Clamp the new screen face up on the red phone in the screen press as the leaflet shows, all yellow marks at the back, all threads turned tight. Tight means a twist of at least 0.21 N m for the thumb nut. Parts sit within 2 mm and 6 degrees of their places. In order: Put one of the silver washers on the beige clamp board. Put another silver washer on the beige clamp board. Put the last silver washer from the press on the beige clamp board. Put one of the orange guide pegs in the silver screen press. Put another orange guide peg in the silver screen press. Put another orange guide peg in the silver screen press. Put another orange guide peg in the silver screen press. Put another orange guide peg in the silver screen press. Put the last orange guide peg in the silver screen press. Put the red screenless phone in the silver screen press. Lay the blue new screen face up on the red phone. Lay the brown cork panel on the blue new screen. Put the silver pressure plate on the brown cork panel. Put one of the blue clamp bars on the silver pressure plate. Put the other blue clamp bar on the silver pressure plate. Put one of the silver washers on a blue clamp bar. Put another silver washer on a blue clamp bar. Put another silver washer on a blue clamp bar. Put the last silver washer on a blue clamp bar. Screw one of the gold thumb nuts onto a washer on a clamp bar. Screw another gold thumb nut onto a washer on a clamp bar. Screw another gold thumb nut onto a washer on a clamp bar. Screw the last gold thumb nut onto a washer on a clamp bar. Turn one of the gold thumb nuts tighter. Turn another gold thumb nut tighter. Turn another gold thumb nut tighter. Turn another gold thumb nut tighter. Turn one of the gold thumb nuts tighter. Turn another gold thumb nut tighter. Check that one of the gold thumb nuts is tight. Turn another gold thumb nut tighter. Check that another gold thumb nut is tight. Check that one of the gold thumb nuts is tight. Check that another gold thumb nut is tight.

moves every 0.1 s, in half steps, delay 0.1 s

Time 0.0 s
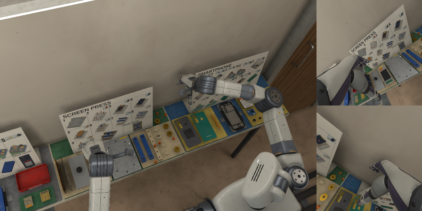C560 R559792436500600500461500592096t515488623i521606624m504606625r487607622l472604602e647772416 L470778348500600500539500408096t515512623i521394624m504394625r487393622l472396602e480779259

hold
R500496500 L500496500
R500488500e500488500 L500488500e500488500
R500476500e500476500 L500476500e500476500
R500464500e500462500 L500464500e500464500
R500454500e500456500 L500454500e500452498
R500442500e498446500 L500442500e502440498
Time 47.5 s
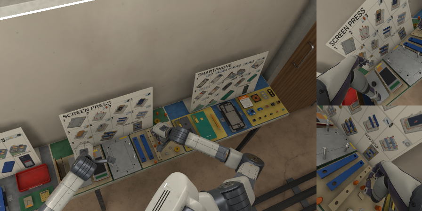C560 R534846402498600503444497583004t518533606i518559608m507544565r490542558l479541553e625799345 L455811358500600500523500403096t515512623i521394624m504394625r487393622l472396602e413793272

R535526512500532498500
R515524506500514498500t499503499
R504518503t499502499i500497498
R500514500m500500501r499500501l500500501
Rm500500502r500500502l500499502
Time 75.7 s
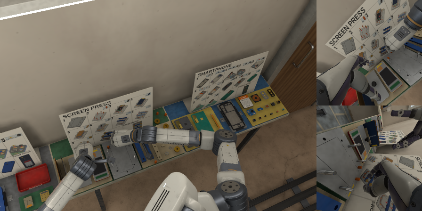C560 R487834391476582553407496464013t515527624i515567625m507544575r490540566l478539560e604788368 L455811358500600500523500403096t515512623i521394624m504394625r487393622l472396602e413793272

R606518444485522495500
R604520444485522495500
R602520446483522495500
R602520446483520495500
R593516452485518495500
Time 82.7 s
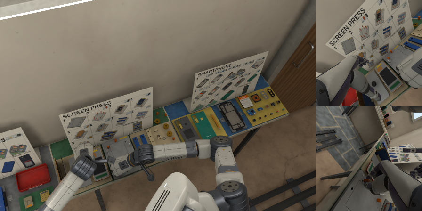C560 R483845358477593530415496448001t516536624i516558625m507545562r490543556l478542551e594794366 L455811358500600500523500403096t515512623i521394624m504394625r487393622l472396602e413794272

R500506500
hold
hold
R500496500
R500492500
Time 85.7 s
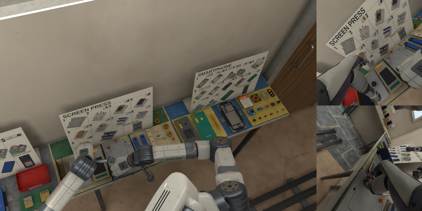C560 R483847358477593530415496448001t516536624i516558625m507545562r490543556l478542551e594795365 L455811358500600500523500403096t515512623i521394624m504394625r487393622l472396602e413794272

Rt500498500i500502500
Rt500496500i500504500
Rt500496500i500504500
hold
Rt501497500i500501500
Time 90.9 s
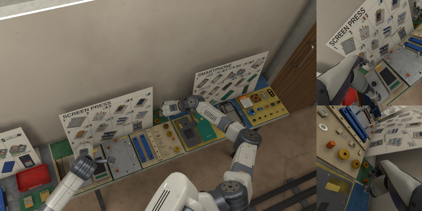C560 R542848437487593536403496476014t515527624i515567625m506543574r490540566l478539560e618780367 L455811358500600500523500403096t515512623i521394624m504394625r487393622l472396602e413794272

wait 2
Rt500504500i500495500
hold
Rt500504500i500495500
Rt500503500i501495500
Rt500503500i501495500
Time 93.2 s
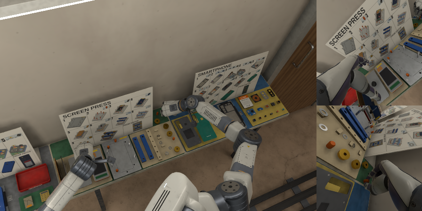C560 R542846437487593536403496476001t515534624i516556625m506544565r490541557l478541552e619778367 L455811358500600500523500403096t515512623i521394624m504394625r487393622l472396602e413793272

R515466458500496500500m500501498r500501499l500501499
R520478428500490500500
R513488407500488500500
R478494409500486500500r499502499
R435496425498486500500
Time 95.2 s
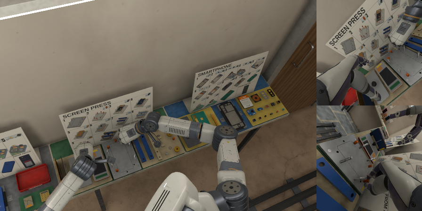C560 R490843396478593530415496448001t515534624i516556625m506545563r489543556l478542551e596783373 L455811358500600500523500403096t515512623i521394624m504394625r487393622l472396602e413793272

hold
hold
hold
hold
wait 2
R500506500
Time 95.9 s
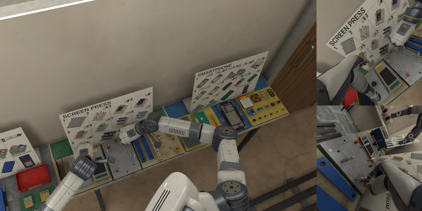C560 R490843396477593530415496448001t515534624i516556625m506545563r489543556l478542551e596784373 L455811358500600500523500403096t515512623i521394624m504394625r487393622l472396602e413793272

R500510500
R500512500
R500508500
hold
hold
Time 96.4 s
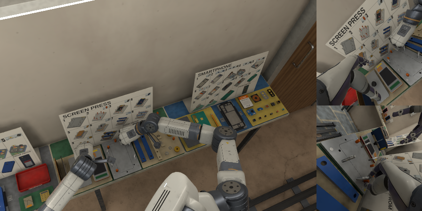C560 R490845396477593530415496448001t515534624i516556625m506545563r489543556l478542551e596785372 L455811358500600500523500403096t515512623i521394624m504394625r487393622l472396602e413793272

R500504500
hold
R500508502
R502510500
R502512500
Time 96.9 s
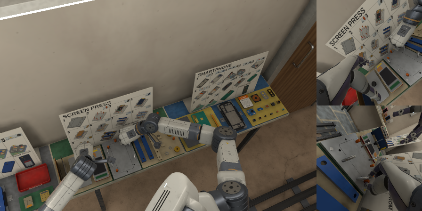C560 R490845396477593530415496448001t515534624i516556625m506545563r489543556l478542551e596785372 L455811358500600500523500403096t515512623i521394624m504394625r487393622l472396602e413793272

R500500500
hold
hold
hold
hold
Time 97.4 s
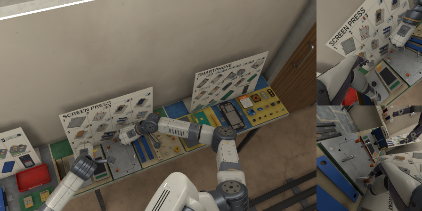C560 R490845396477593530415496448001t515534624i516556625m506545563r489543556l478542551e596785372 L455811358500600500523500403096t515512623i521394624m504394625r487393622l472396602e413793272

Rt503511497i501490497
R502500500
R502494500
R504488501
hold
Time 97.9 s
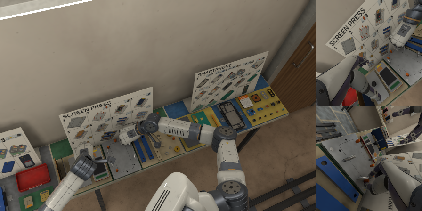C560 R490844396478593530415496448001t516535624i516557626m506545563r489543556l478542551e596784372 L455811358500600500523500403096t515512623i521394624m504394625r487393622l472396602e413793272

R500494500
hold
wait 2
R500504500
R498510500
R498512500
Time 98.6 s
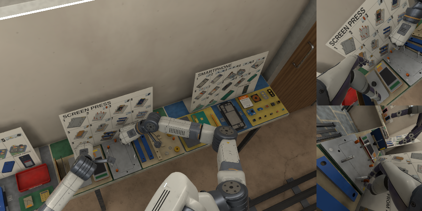C560 R490844396477593530415496448001t516535624i516557626m506545563r489543556l478542551e596784372 L455811358500600500523500403096t515512623i521394624m504394625r487393622l472396602e413793272

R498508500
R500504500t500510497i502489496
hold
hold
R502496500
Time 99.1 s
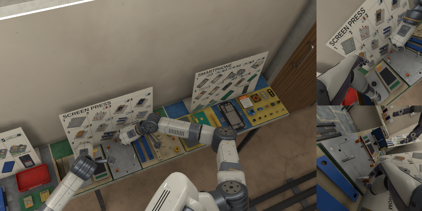C560 R490845396477593530415496448001t515535624i516556626m506545563r489543556l478542551e596785372 L455811358500600500523500403096t515512623i521394624m504394625r487393622l472396602e413793272

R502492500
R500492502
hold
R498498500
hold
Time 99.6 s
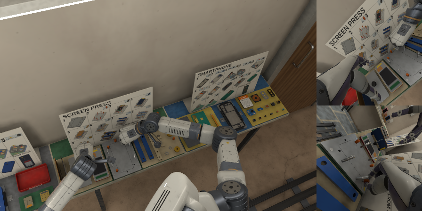C560 R490844396477593530415496448001t515535624i516556626m506545563r489543556l478542551e596784372 L455811358500600500523500403096t515512623i521394624m504394625r487393622l472396602e413793272

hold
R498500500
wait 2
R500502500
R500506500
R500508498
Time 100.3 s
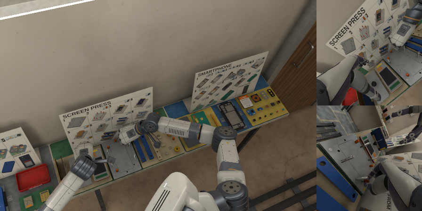C560 R490845396477593530415496448001t515535624i516556626m506545563r489543556l478542551e596785372 L455811358500600500523500403096t515512623i521394624m504394625r487393622l472396602e413793272

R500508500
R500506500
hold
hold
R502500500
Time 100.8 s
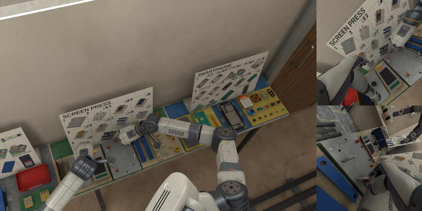C560 R490845396477593530415496448001t515535624i516556626m506545563r489543556l478542551e596785372 L455811358500600500523500403096t515512623i521394624m504394625r487393622l472396602e413793272

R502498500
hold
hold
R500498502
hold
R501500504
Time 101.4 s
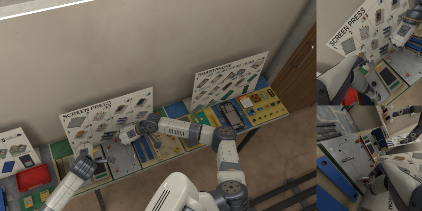C560 R490845396477593530415496448001t515535624i516556626m506545563r489543556l478542551e596785372 L455811358500600500523500403096t515512623i521394624m504394625r487393622l472396602e413793272

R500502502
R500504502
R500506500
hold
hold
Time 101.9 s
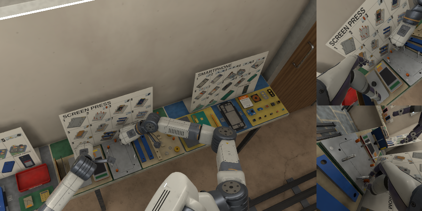C560 R490846396477593530415496448001t515535624i516556626m506545563r489543556l478542551e596785372 L455811358500600500523500403096t515512623i521394624m504394625r487393622l472396602e413793272

hold
hold
R500502500
R500504500
R500508500
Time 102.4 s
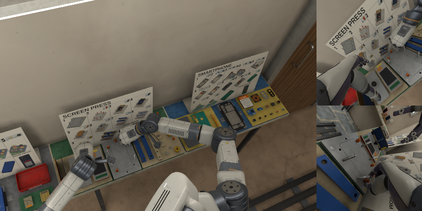C560 R490846396477593530415496448001t515535624i516556626m506545563r489543556l478542551e595785372 L455811358500600500523500403096t515512623i521394624m504394625r487393622l472396602e413793272

R500510500
hold
hold
hold
Rt501505498i501494498
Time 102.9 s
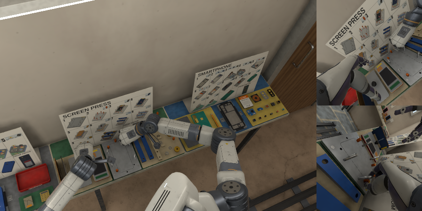C560 R490847396477593530415496448001t515535624i516556626m506545563r489543556l478542551e595786371 L455811358500600500523500403096t515512623i521394624m504394625r487393622l472396602e413793272

Rt501500500i500499500
Rt500498500i500502500
Rt500496500i500504500
Rt500495500i499507499m500500502r500499502l500499501
Rt500494500i499507499m500497504r501496503l500500503
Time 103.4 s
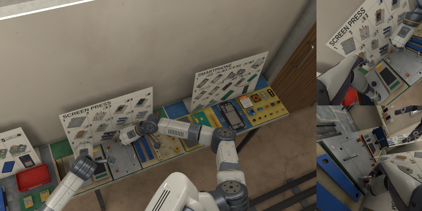C560 R490847396477593530415496448007t515531624i516561625m506545563r490543556l478541551e595786371 L455811358500600500523500403096t515512623i521394624m504394625r487393622l472396602e413793272

Ri499504500m500500505r500499505l501498505
Rt500496501m500500504r500499504l501499503
Rm500502505r500501505l501498504
Rm500500506
Rr500501503l501499503
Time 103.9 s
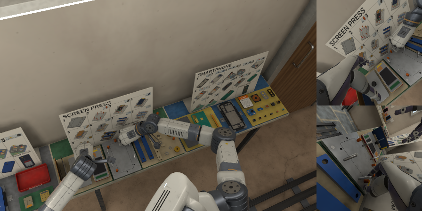C560 R490847396477593530415496448013t515526625i515565625m507544571r490541563l479539558e595786371 L455811358500600500523500403096t515512623i521394624m504394625r487393622l472396602e413793272

Rr500500502l500500502
Rm500500501
R502500500t501498500i500501500r500499501
R502490500t501497500r500499501
R500474500i500501500
R498448500t500501500
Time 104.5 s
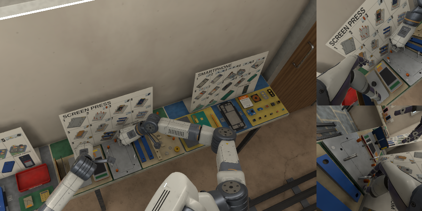C560 R490845396477593530415496448016t515524625i515566625m507544574r490540566l478539559e596785372 L455811358500600500523500403096t515512623i521394624m504394625r487393622l472396602e413793272

R503430496t500503500
R521436481500504500500
R544456469498514502500t500502500
R562484480491538503500
R572498504485560506500
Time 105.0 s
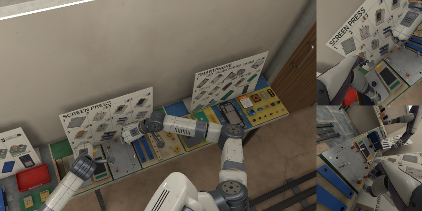C560 R497833392480593531410495457013t515527625i515566625m507544574r490540566l478539560e606780372 L455811358500600500523500403096t515512623i521394624m504394625r487393622l472396602e413793272

R579508525483574507500
R585510536482578509500
R587512538482580509500
R589512539483580507500
R591512539483580507500
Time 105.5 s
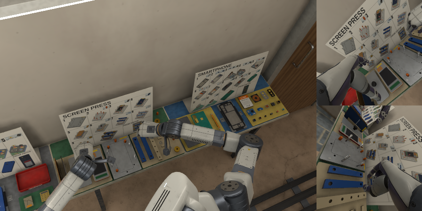C560 R518836400492596525403487521013t515527625i515566625m507544574r490540566l478539560e624784361 L455811358500600500523500403096t515512623i521394624m504394625r487393622l472396602e413793272

R591510541483580507500
R588512543483580507500e534510463
R581512548483578507500
R561512560485564506500
R536514577489550504500
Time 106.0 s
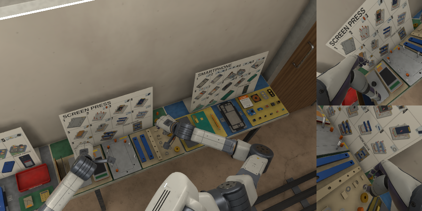C560 R538839411498599514435488575013t515527625i515566625m507544574r490540566l478539560e631787353 L456811358500600500523500403096t515512623i521394624m504394625r487393622l472396602e413793272

R499514595494528501500
R473514605
R462512599500502500500
R464510583
R475506557
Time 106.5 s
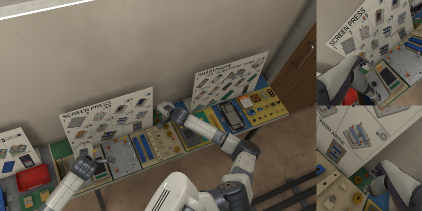C560 R534842433499599511445491583013t515527625i515566625m507544574r490540566l478539560e616790361 L455811358500600500523500403096t515512623i521394624m504394625r487393622l472396602e413793272

R484502536
R491502519
R494502511
hold
hold
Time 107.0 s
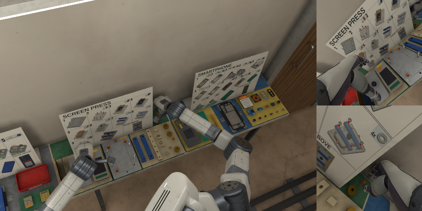C560 R531842439499599511445490583013t515527625i515566625m507544574r490540566l478539560e611790363 L455811358500600500523500403096t515512623i521394624m504394625r487393622l472396602e413793272

hold
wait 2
R500514500
R498526500
R498530498498500500500
R498522500
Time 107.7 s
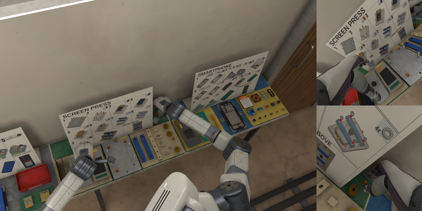C560 R531846438499599511445490583013t515527625i515566625m507544574r490540566l478539560e610792363 L455811358500600500523500403096t515512623i521394624m504394625r487393622l472396602e413793272

R500512500
R500508500
hold
hold
R500500500
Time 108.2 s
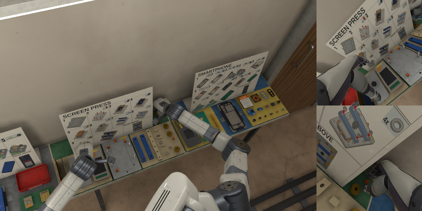C560 R531848438499599511445491583013t515527625i515566625m507544574r490540566l478539560e610792362 L455811358500600500523500403096t515512623i521394624m504394625r487393622l472396602e413793272

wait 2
Rt499506500i500495500
hold
Rt500506500i500495500
Rt500506500i500495500
Rt500505500i501495500
Rt500506500i501494500
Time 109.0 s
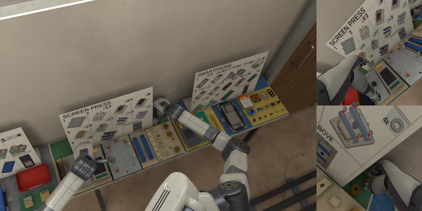C560 R531848438499599511445491583002t515535625i516559626m507544574r490540566l478539560e610792362 L455811358500600500523500403096t515512623i521394624m504394625r487393622l472396602e413793272

Rt501504498i501495498
Rt501509497i501492497m500500498r500500498l501500498
Rt501512495i502488495m500500497r500500497
Ri502489496m500500497r500500497l501500497
Rt501513496i502488496m500500497r500500497
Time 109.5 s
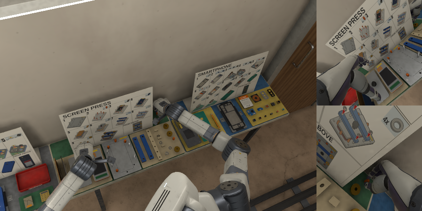C560 R531848438499599511445491583000t515536624i516558625m507544571r490540563l479539557e610792362 L455811358500600500523500403096t515512623i521394624m504394625r487393622l472396602e413793272

Rm500500497r500500497l501500497
Rm500500497r500500497
hold
Rt501512496m500500497r500501497l500500498
R500498500
R500486500
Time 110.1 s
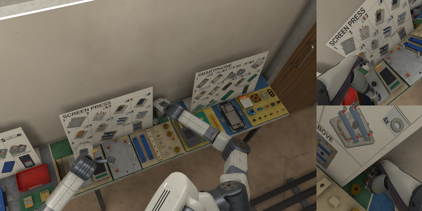C560 R531848438499599511445491583000t515536624i516558626m507544567r490540559l479539553e610792362 L455811358500600500523500403096t515512623i521394624m504394625r487393622l472396602e413793272

R503474496m500500497r499501498l500501499
R510468477500496500500
R520474451500490500500e553480488
R531482422498482500500m500501499r500501499l500501499
R536484402498476500500
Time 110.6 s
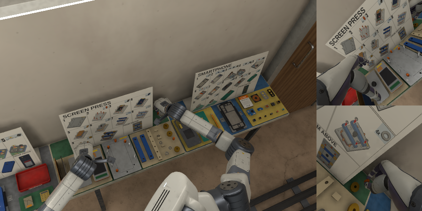C560 R533842433499599511442490581000t515536624i516558626m507544563r490541557l479540552e619789360 L455811358500600500523500403096t515512623i521394624m504394625r487393622l472396602e413793272

R519488392498474500500
R495486392500472500500
R464488397498472500500
R443488404498474500500
R430488408498474500500
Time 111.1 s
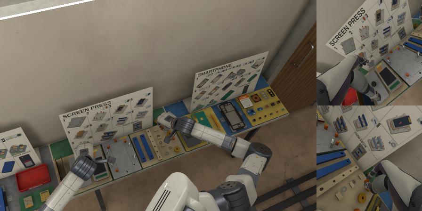C560 R533839407497599510426491566000t515536624i516558626m507545563r490542556l478541551e629787355 L456811358500600500523500403096t515512623i521394624m504394625r487393622l472396602e413793272

R427488409498474498500
R427488409498474498500
R427488409498476500500
R427486409500476500500
R427486409500474500500e451524512
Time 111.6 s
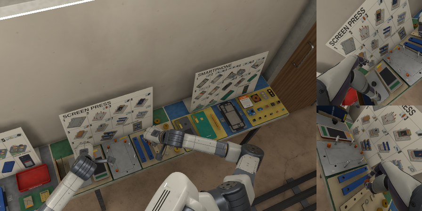C560 R516836385496600509414492550000t515536624i516558626m507545563r490542556l478541551e620793356 L455811358500600500523500403096t515512623i521394624m504394625r487393622l472396602e413793272

R427486409498474500500e445522513
R429490412498474500500e440524511
R429496412498474500500e434528506
R433508414498474500500
R453528440500482500500
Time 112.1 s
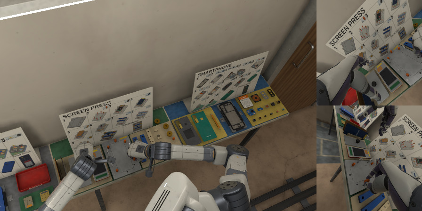C560 R499834364495600507405493530000t515536624i516558626m507545563r490542556l478541551e606799358 L455811358500600500523500403096t515512623i521394624m504394625r487393622l472396602e413793272

R475546468
R493546491
R499532496
R500518502
R500510500
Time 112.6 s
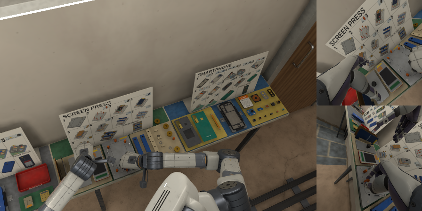C560 R495842358494600507403493525000t515536624i516558626m507545563r490542556l478541551e603803355 L456811358500600500523500403096t515512623i521394624m504394625r487393622l472396602e413793272

R500506500
hold
hold
hold
hold
